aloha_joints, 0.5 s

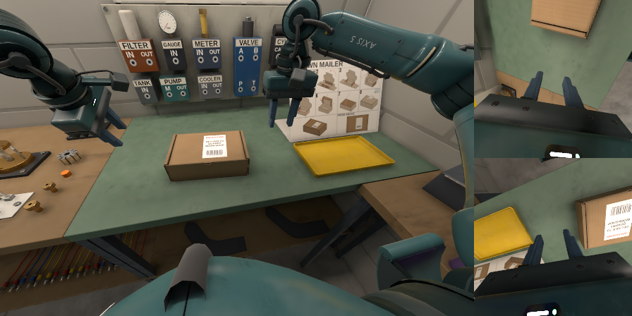R joints 109 46 -88 97 -75 104 60, 460 -218 179, 1 0 -100, 13 99 0, 40. L joints 135 46 -121 110 -80 68 -38, 495 197 177, 41 -5 -91, -90 10 -41, 40. Torso joints 282. Base. Head -13 42. Camera 110 -18 396, 72 -16 -67, -22 -98 0
[2.351, 0.800, -2.119, 1.918, -1.397, 1.180, -0.659, 0.36, 1.896, 0.798, -1.533, 1.686, -1.315, 1.810, 1.051, 0.36, 0.282, 0.000, 0.000, 0.000, -0.219, 0.740]

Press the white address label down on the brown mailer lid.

[2.356, 0.800, -2.126, 1.908, -1.390, 1.185, -0.676, 0.36, 1.905, 0.802, -1.543, 1.683, -1.310, 1.812, 1.043, 0.36, 0.281, 0.000, 0.000, 0.000, -0.220, 0.740]
